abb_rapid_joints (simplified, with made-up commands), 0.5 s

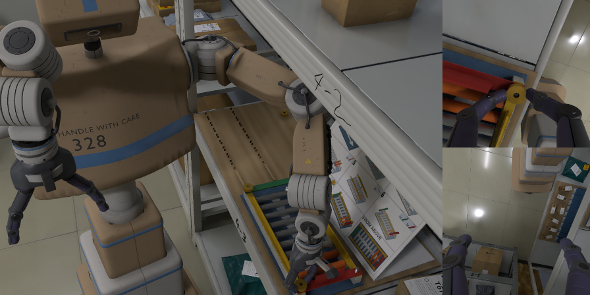R joints 150 10 -121 84 -84 59 60, 368 -180 453, 0 0 -100, 0 100 0, 126, tips 0 -74 146, 0 74 147. L joints 94 24 -126 71 -58 13 -119, 463 292 68, 0 0 -100, 18 -98 0, 23, tips 0 21 146, 0 -19 146. Torso joints 551. Base. Camera 958 -198 1046, -68 37 -64, 48 88 0
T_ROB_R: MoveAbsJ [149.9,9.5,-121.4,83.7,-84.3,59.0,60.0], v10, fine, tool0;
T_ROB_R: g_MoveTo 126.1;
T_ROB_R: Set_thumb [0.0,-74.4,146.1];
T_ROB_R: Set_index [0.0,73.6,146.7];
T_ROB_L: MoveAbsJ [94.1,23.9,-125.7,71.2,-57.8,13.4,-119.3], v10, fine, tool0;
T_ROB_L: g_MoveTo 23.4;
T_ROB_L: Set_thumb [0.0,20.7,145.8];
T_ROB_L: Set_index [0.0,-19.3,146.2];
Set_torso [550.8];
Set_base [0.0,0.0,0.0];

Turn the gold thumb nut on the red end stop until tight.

T_ROB_L: MoveAbsJ [91.4,25.0,-119.1,69.7,-62.9,9.9,-95.1], v60, fine, tool0;
T_ROB_L: g_MoveTo 29.8;
T_ROB_L: Set_thumb [0.0,24.1,145.8];
T_ROB_L: Set_index [0.0,-22.7,146.2];
Set_base [0.1,0.2,0.0];
